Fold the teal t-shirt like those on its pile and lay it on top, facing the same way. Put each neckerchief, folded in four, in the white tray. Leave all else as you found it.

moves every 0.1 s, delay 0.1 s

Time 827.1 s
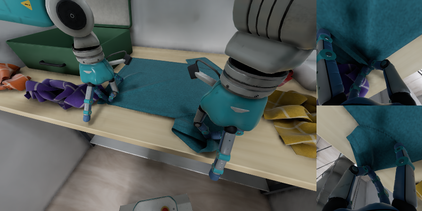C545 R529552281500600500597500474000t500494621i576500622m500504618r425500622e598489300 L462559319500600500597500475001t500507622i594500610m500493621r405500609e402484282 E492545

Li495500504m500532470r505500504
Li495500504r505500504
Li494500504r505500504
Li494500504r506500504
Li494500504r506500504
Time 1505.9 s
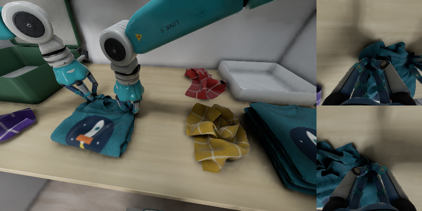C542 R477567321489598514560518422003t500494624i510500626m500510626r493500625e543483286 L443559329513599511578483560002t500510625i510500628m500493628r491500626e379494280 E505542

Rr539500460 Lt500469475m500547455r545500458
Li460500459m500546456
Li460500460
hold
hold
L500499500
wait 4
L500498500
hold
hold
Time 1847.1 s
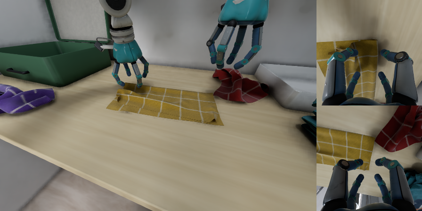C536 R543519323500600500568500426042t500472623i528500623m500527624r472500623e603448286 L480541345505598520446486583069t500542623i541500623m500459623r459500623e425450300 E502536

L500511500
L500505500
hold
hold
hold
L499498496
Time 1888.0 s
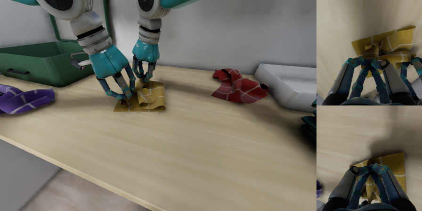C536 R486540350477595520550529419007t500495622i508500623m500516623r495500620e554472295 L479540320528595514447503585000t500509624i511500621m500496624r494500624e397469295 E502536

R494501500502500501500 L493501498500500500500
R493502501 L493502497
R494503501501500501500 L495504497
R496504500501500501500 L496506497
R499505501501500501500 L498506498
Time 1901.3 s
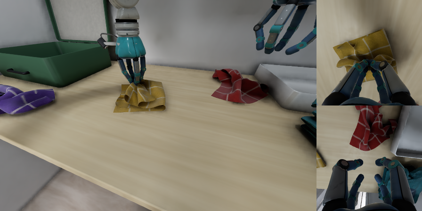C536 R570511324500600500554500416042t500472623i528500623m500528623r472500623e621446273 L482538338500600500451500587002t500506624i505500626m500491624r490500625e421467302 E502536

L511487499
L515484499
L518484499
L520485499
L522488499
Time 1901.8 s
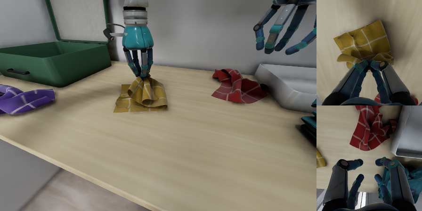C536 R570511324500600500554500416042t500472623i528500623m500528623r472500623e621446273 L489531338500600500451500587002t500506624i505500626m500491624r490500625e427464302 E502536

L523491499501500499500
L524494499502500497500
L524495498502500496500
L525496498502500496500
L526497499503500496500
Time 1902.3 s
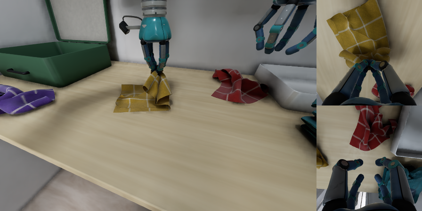C536 R570511324500600500554500416042t500472623i528500623m500528623r472500623e621446273 L502527337504600502451500587002t500506624i505500626m500491624r490500625e437463302 E502536

L525499499503500496500
L523501498502500496500
L523504498502500496500
L523508498502500496500r541500462
L523511498502500496500
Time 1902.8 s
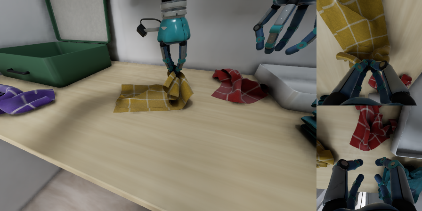C536 R570511324500600500554500416042t500472623i528500623m500528623r472500623e621446273 L515528337511599506451501587001t500506624i505500626m500491624r490500625e446465301 E502536

L522513498502500496500
L521514498503500497500
L521514498503500497500
L521513499502500496500
L520514499502500496500
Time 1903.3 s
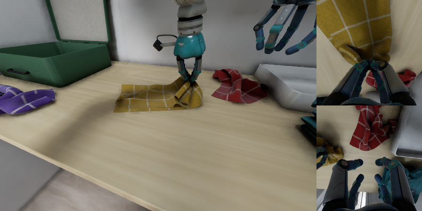C536 R570511324500600500554500416042t500472623i528500623m500528623r472500623e621446273 L528536336517598510451500587001t500506624i505500626m500491624r490500625e455471298 E502536

L516514499
L511514499501500498500
L507512499
L504509499
L502504499
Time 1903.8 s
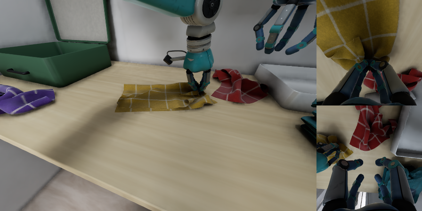C536 R570511324500600500554500416042t500472623i528500623m500528623r472500623e621446273 L536544336522597511451501587001t500506624i505500626m500491624r490500625e462477295 E502536

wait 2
Lt500472477i461500462m500539464r540500463
Lt500482485i472500476m500529476r530500475
Lt500503496i499500493m500504493r505500492
Lt500520500i519500497m500485499r486500498
Lt500520501i523500498m500481500r483500499
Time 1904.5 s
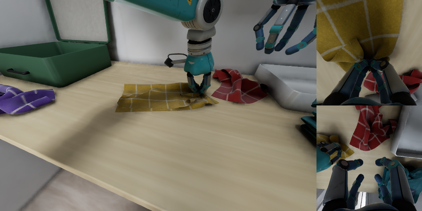C536 R570511324500600500554500416042t500472623i528500623m500528623r472500623e621446273 L536546336522597511451501587003t500507622i506500625m500491623r489500624e463478294 E502536

Lt500519502i524500499m500480502r481500501
Lt500507500i511500500m500490501r491500501
Lt500501500i503500501m500498501
Li500500501m500502500r501500500
Lt500493498i492500498m500510497r509500497
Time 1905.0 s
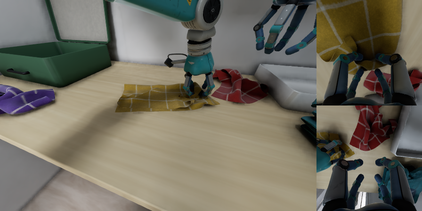C536 R570511324500600500554500416042t500472623i528500623m500528623r472500623e621446273 L536546336522597511451501587042t500528623i528500623m500472623r472500623e463478294 E502536

L500498499t500488496i485500494m500517493r517500494
L500497499t500488496i485500494m500516494r516500494
Lt500495499i493500498m500507498r507500498
Lt500500501i500500502m500499502r499500502
L500497499t500502502i504500503m500496503r496500503
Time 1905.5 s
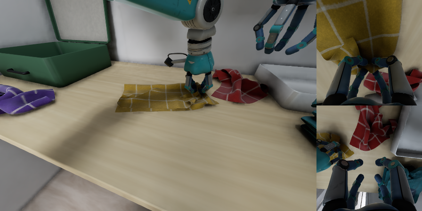C536 R570511324500600500554500416042t500472623i528500623m500528623r472500623e621446273 L536545336522597511451501587015t500516620i514500618m500488618r487500618e463478295 E502536

Li504500503m500496503r496500503
Lt500501501i504500502m500496502r497500502
Lt500501501r497500502
L500498499i502500501m500498501
Li502500501m500498501
hold
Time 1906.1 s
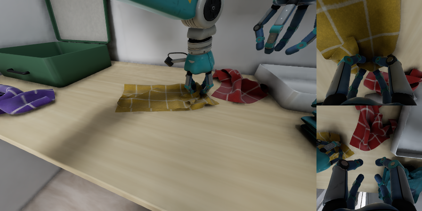C536 R570511324500600500554500416042t500472623i528500623m500528623r472500623e621446273 L536545336522597511451501587023t500519622i520500622m500482622r482500622e463477295 E502536

Lt500508501i507500501m500491501r492500501
hold
hold
L499491499t500501500i502500500m500498500
L498482498t500502500i503500500m500497500r497500500
L496476497500500501500t500502500r497500500
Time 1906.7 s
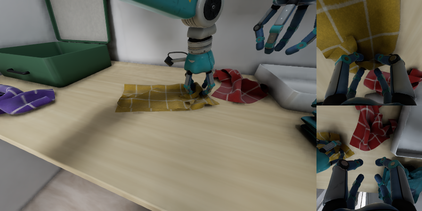C536 R570511324500600500554500416042t500472623i528500623m500528623r472500623e621446273 L536544336522597511451501587039t500526623i526500623m500474623r474500623e462477295 E502536

L492473497499500502500
L486474496498500503500
L478476496497500505500
L470479496497500506500
L464480496497500506500
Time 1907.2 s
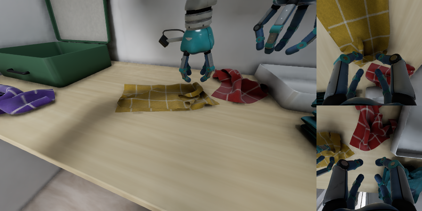C536 R570511324500600500554500416042t500472623i528500623m500528623r472500623e621446273 L529531335517598509451501587043t500528623i529500623m500472623r471500623e456468298 E502536

L459483495496500506500
L455484495496500506500
L455486496497500506500
L455488496497500506500
L457489495497500505500
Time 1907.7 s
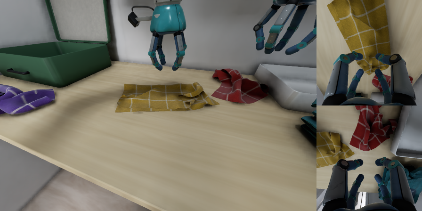C536 R570511324500600500554500416042t500472623i528500623m500528623r472500623e621446273 L507522333506600504450500587043t500528623i529500623m500472623r471500623e437460302 E502536

L458490495497500504500
L459490495
L460491495
L460492494
L461492494
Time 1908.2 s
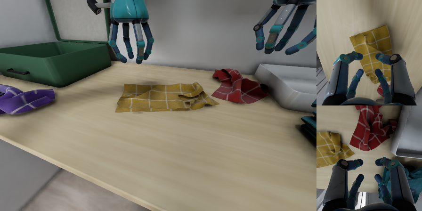C536 R570511324500600500554500416042t500472623i528500623m500528623r472500623e621446273 L483517331501600500450500587043t500528623i529500623m500472623r471500623e417455300 E502536

L464493495
L467495495
L474496495
L482497497
L491498498
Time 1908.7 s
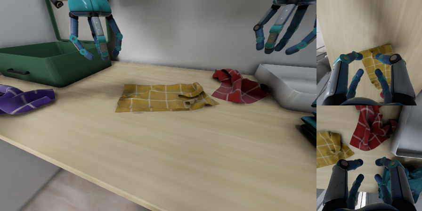C536 R570511324500600500554500416042t500472623i528500623m500528623r472500623e621446273 L464515328501600500450500587043t500528623i529500623m500472623r471500623e400453295 E502536

hold
hold
Ri500500501
Rt500494502i510500503m500507502r489500503
Rt500479504i531500503m500521504r468500503
Rt500465502i554500493m500535502r446500494
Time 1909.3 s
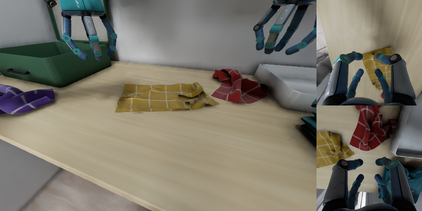C536 R570511324500600500554500416044t500471623i530500624m500529623r470500624e621446273 L462515328500600500451500587043t500528623i529500623m500472623r471500623e398453294 E502536

Rt500466499i556500484m500537498r444500484
Rt500475496m500527496
Rt500487497
Rt500494498i508500494m500505498r493500494
hold
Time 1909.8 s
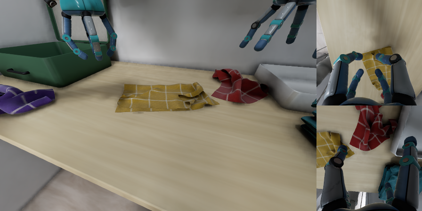C536 R570511324500600500554500416126t500429624i593500612m500571624r407500612e621446273 L462515328500600500450500587043t500528623i529500623m500472623r471500623e398453294 E502536

R499499499t500505500m500496500r498500498
R494499501500497500500t500513500m500488500
R488500502500494500500t500513500m500488500e491498507
R480501504500490500500t500510499m500490499
R474503505500487500500t500507500m500490500
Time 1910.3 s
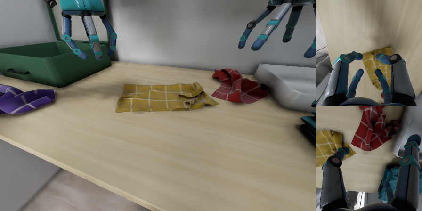C536 R567511324500600500557500418110t500438623i595500610m500562624r406500611e619446275 L462515328500600500451500587043t500528623i529500623m500472623r471500623e398453294 E502536

R470505506500485500500t500505500m500489500
R468506507500484500500t500504500m500490500
R467507507500484500500t500505500m500496500
R466508506501483500500t500507500m500497500
R467508505501483501500t500500501i501500499m500493500r498500498
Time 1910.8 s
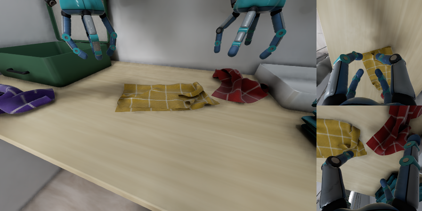C536 R551514328501600499578499437088t500447623i595500610m500549623r406500611e607449284 L462514328500600500450500587043t500528623i529500623m500472623r471500623e398453294 E502536

R467508505500484501500t500508500i499500501m500480497r501500500
R468509506500484500500t500504500i501500499m500495500r498500498
R468510506501485500500t500510499i502500498m500497500
R468512505501487500500t500502499i502500498m500496500
R469513504500487500500t500512498i499500500m500479495r498500498
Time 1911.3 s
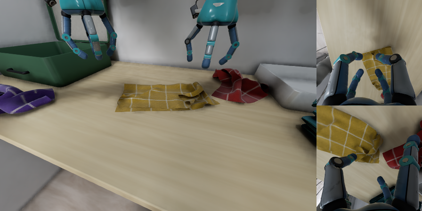C536 R533520332500600500593500464069t500456623i594500610m500538623r408500612e592454292 L462514328500600500450500587043t500528623i529500623m500472623r471500623e398453294 E502536

R469515504500487500500t500502500i502500498m500498500r497500497
R470516504500488500500t500502500i503500497m500507501r498500498
R472516503500489500500t500498501i503500497r496500496
R475514502501490500500i503500497
R481511502501492500500
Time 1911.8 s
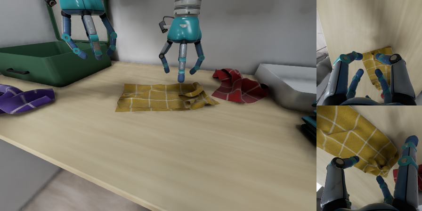C536 R516529335501600499599499487061t500461623i593500611m500536623r408500612e575461296 L462514328500600500450500587043t500528623i529500623m500472623r471500623e398453294 E502536

R487507501500495501500
R493503500
R498500500501499500500
hold
R500498499
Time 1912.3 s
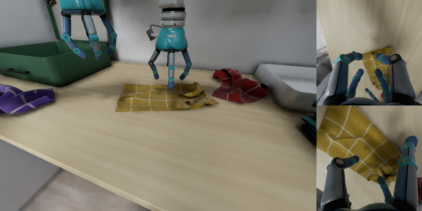C536 R510533336500600500600500496064t500461623i592500612m500538623r408500612e569464296 L462514328500600500451500587043t500528623i529500623m500472623r471500623e398453294 E502536

hold
hold
R499501499t500503500m500497500
R498504500t500510498i502500498m500486497r497500498
R497508500t500503499i504500497m500495499r496500496
R497511500t500511497i502500498m500485496r498500498
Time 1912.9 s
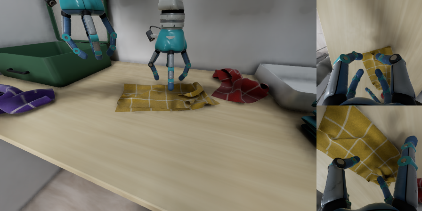C536 R509534336500600500600500496056t500465623i592500612m500534622r408500612e568465296 L462514328500600500450500587043t500528623i529500623m500472623r471500623e398453294 E502536

R497513500t500497501i505500495m500505502r497500497
R497514500i503500497m500507502
R499514501i502500498
R500514500
R500513499i502500498
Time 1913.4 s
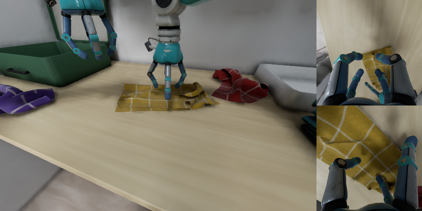C536 R508542336500600500600500496055t500465623i592500612m500534623r404500608e566470296 L462514328500600500450500587043t500528623i529500623m500472623r471500623e398453294 E502536

R499512499i502500498
R500509499
R500506499i503500497
hold
R500500499
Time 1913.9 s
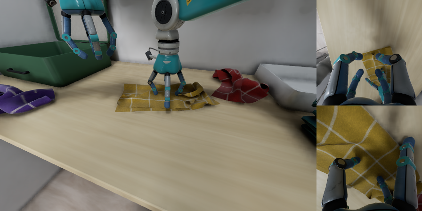C536 R508548336500600500600500496058t500465623i590500614m500536623r403500608e564474296 L462514328500600500451500587043t500528623i529500623m500472623r471500623e398453294 E502536

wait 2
Rt500504500i506500494m500496500
Rt500505500m500495500
hold
Rt500505500m500495500
Rt500505500m500495500
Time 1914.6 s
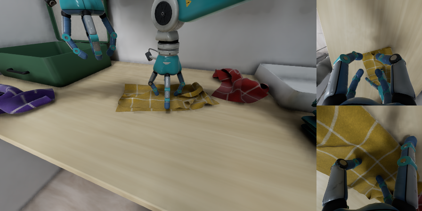C536 R508549336500600500600500496050t500469623i592500612m500532623r403500608e564474296 L462514328500600500450500587043t500528623i529500623m500472623r471500623e398453294 E502536

Rt500505500m500495500
Rt500505500m500495500
Rt500505500m500495500
Rt500505500m500495500
Rt500505500m500495500
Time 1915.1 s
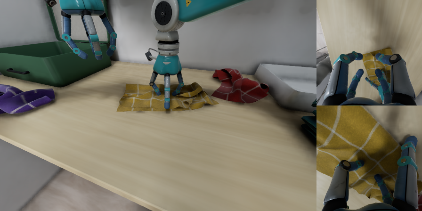C536 R508549336500600500600500496036t500476623i592500612m500526623r403500608e564474296 L462514328500600500450500587043t500528623i529500623m500472623r471500623e398453294 E502536

Rt500505500m500495500
Rt500505500m500495500
Rt500505500m500495500
Rt500505500m500495500
Rt500506500m500494500
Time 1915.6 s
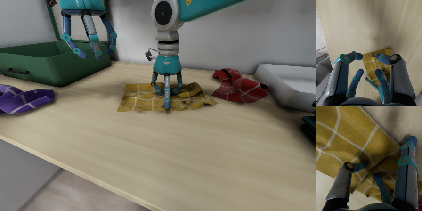C536 R508549336500600500600500496024t500483623i592500612m500520623r403500608e565474296 L462514328500600500451500587043t500528623i529500623m500472623r471500623e398453294 E502536

Rt500506500m500494500
Rt500506500m500494500
Rt500506500m500494500
Rt500506499m500494499
Rt500507499m500493499
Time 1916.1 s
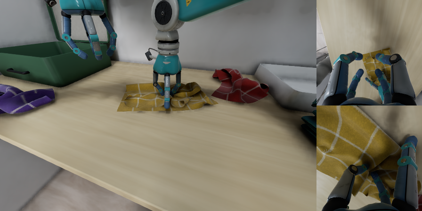C536 R508548336500600500600500496010t500490624i592500612m500513624r403500608e565474296 L462514328500600500450500587043t500528623i529500623m500472623r471500623e398453294 E502536

Rt500507499m500494499
Rt500505499m500494499
Rt500500499m500493499
Rt500508495m500489494r501500501
Rt500520488i501500499m500475483r503500503
Rt500529479i499500501m500466469r505500504
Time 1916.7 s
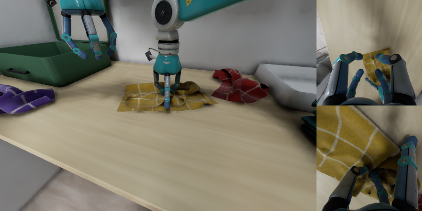C536 R508548336500600500600500496001t500493624i592500612m500508624r404500608e565474296 L462514328500600500450500587043t500528623i529500623m500472623r471500623e398453294 E502536

Rt500530476i496500503m500464465r505500504
Ri496500503r505500504
Ri496500503r505500504
Ri496500503r505500504
Rr506500504
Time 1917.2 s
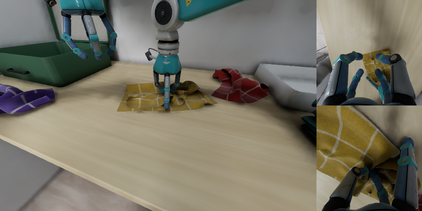C536 R508548336500600500600500496000t500495624i588500616m500508623r410500614e565474296 L462514328500600500450500587043t500528623i529500623m500472623r471500623e398453294 E502536

Rr506500504
Rr506500504
Rr505500503
hold
hold
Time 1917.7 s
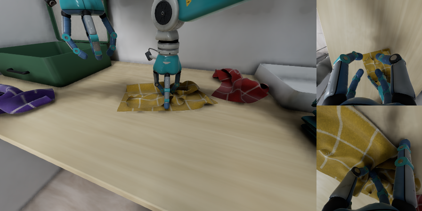C536 R508548336500600500600500496000t500495624i585500618m500508623r418500619e565474296 L462514328500600500451500587043t500528623i529500623m500472623r471500623e398453294 E502536

Rr501500501
Rr502500501
Rr501500500
Rr499500499
Rr500500499
Rr502500501
Rr503500501
Rr503500501
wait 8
R500498500
R500495500
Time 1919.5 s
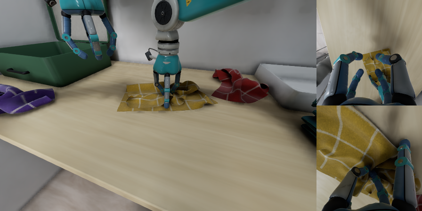C536 R508548336500600500600500496000t500495624i585500618m500508623r425500622e565474296 L462514328500600500450500587043t500528623i529500623m500472623r471500623e398453294 E502536

R500491499
R500488499
R500486499
R500485499
R500484499
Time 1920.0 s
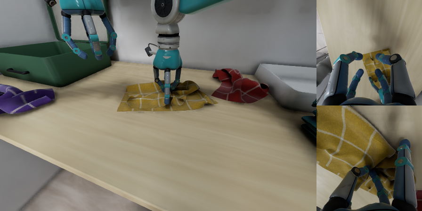C536 R508544336500600500600500496000t500495624i585500618m500508623r425500622e565471296 L462514328500600500451500587043t500528623i529500623m500472623r471500623e398453294 E502536

R500485499
R500486499
R500487499
R500490499
R500492500
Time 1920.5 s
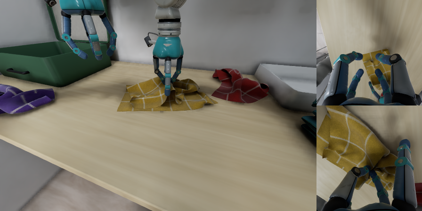C536 R508537336500600500600500496000t500495624i585500618m500508623r425500622e566467296 L462514328500600500450500587043t500528623i529500623m500472623r471500623e398453294 E502536

hold
hold
hold
hold
R500501499
R500503499
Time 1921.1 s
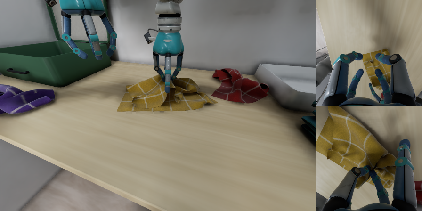C536 R508536336500600500600500496000t500495624i585500618m500508623r425500622e566466296 L462514328500600500450500587043t500528623i529500623m500472623r471500623e398453294 E502536

R500506499
R500508499
R500510499
R500512499
R500512499
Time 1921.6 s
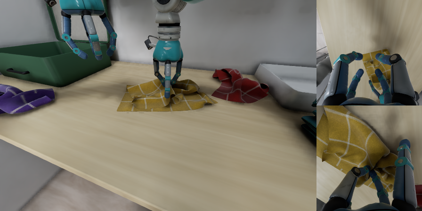C536 R508541336500600500600500496000t500495624i585500618m500508623r425500622e566469296 L462514328500600500450500587043t500528623i529500623m500472623r471500623e398453294 E502536

R500512499
R500511499
R500509499
R500506499
R500504499
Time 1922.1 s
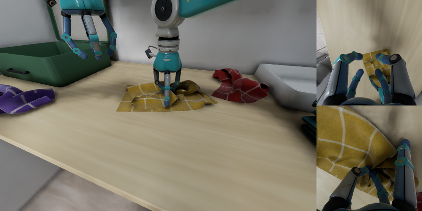C536 R508547336500600500600500496000t500495624i585500618m500508623r425500622e565473296 L462514328500600500451500587043t500528623i529500623m500472623r471500623e398453294 E502536

hold
R500500499
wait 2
Rt500528476m500464466
Rt500516487i503500498m500476480r495500498
Rt500492497i504500497m500505496r489500494
Rt500470500i509500493m500527500r485500491
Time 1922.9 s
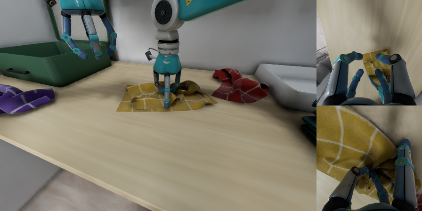C536 R508548336500600500600500496000t500494623i586500617m500508623r422500621e565474296 L462514328500600500450500587043t500528623i529500623m500472623r471500623e398453294 E502536

Rt500471501m500532502
Rt500475501i508500494r491500493
Rt500490499i506500495m500513500r493500495
Rt500496500i503500497m500504500
Ri502500498m500501500r497500497
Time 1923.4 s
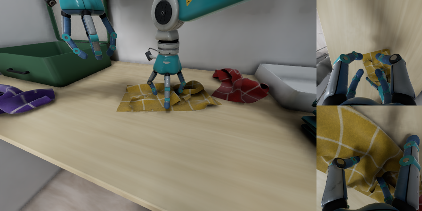C536 R508548336500600500600500496061t500463623i595500610m500537623r405500610e565474296 L462514328500600500451500587043t500528623i529500623m500472623r471500623e398453294 E502536

hold
hold
Ri501500499r497500497
Rr497500497
hold
Rr497500497
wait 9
R500499500
hold
